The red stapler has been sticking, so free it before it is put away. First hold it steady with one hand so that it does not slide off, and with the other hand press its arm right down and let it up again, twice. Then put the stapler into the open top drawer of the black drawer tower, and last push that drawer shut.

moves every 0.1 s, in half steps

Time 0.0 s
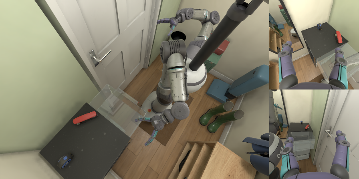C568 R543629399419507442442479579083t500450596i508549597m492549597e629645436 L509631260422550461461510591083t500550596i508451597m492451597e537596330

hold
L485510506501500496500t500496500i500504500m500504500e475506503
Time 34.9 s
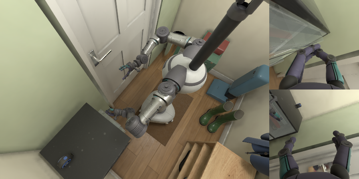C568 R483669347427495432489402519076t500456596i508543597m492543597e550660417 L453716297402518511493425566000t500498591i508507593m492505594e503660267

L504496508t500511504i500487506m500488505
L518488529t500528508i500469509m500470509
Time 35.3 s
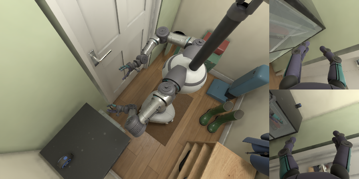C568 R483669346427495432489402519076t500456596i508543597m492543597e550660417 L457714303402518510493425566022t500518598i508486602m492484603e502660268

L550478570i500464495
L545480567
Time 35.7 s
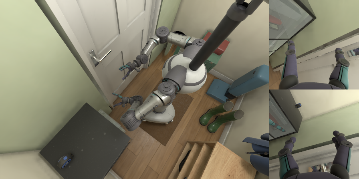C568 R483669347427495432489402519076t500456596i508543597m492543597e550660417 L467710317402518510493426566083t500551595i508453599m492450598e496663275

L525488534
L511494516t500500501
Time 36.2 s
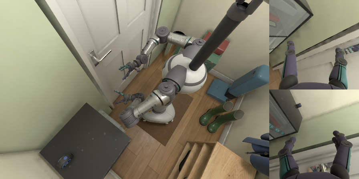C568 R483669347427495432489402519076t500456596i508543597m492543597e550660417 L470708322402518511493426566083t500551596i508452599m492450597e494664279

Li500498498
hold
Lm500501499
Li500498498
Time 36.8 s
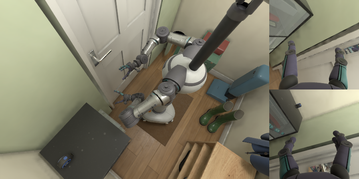C568 R483669347427495432489402519076t500456596i508543597m492543597e550660417 L470708322402518511493426566083t500550596i508454599m492451597e494664279

Li500497498m500499500
Li500497497
hold
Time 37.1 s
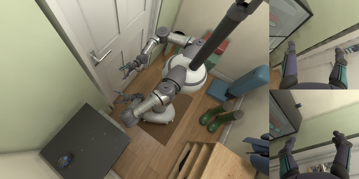C568 R483669347427495432489402519076t500456596i508543597m492543597e550660417 L470708322402518511493426566083t500550596i508453599m492450597e494664279

Li500497498
hold
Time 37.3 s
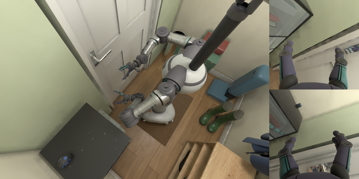C568 R483669347427495432489402519076t500456596i508543597m492543597e550660417 L470708322402518511493426566083t500550596i508452597m492450597e494664279

done
